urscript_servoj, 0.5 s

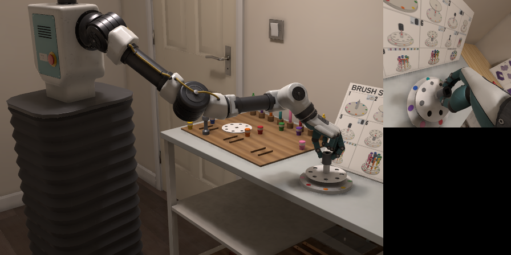R joints 21 48 58 18 -58 47, 439 -708 100, 4 -1 -100, 48 -88 3, 22, tips 15 28 124, 23 65 125, 7 65 125, -10 43 56, -22 42 50. Torso joints 402. Base. Camera -869 -1440 691, 66 68 -32, 71 -71 -3
servoj([0.3682, 0.8390, 1.0199, 0.3124, -1.0133, 0.8236])
rq_move(197)
set_thumb([0.015, 0.028, 0.124])
set_index([0.023, 0.065, 0.125])
set_middle([0.007, 0.065, 0.125])
set_ring([-0.010, 0.043, 0.056])
set_little([-0.022, 0.042, 0.050])
set_torso([0.402])
set_base([0.000, 0.000, 0.0000])

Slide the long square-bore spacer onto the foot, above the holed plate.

servoj([0.4238, 0.7785, 0.8836, 0.2518, -0.9306, 0.7983])
rq_move(238)
set_thumb([0.017, 0.048, 0.118])
set_index([0.022, 0.053, 0.121])
set_middle([0.006, 0.057, 0.122])
set_ring([-0.011, 0.042, 0.056])
set_little([-0.021, 0.041, 0.051])
set_base([0.000, 0.000, -0.0002])
